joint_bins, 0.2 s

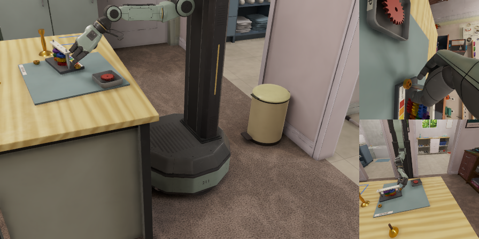R joints 5 -13 107 11 -44 -73, 541 -33 809, 47 -48 -74, 66 75 -7, 22, tips 19 27 149, 20 84 150, 8 53 90, -13 48 80. Torso joints 705. Base. Camera 823 1520 1418, -40 -75 -52, -89 45 2

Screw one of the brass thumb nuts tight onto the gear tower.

128 127 124 129 137 119 49 128 128 128 128 128 128 128 128 128 128 128 128 128 128 128 128
